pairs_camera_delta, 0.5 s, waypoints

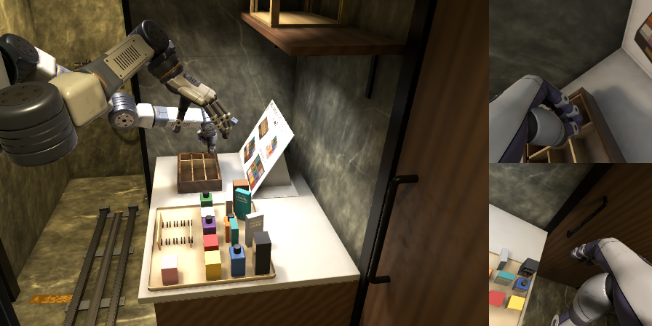R -102 -79 846, -1 88 47, 100 5 -6, 96, tips 15 -12 123, 21 106 124, 4 106 125, -13 107 122, -28 104 102. L -143 -53 1558, -1 87 49, 17 49 -86, 0, tips 15 -41 124, 23 -50 125, 6 -50 125, -10 -41 61, -22 -40 55. Base. Camera 772, 1 -88 -47

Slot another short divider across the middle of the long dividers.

R: position x=+0 y=+0 z=+0 | L: position x=-9 y=+6 z=-34 rotation rx=-0.1 ry=+5.9 rz=+3.1 grip=+6 thumb thumb_x=+0 thumb_y=+7 thumb_z=+0 index index_x=+1 index_y=-10 index_z=+1 middle middle_x=+0 middle_y=-9 middle_z=+0 ring ring_x=+0 ring_y=+0 ring_z=+4 little little_x=+0 little_y=+0 little_z=+2
